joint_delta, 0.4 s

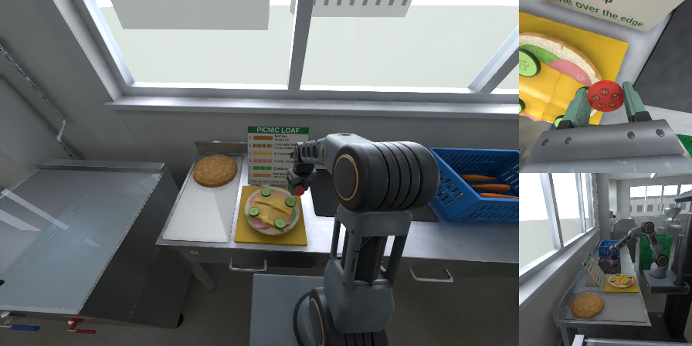R joints -4 19 110 -1 50 -19, 480 31 93, 1 -1 -100, 41 -91 1, 52. Torso joints 519. Base. Camera 20 170 648, 70 3 -72, 4 -100 0

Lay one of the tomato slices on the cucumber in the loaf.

R353403637505463481499 B500500500
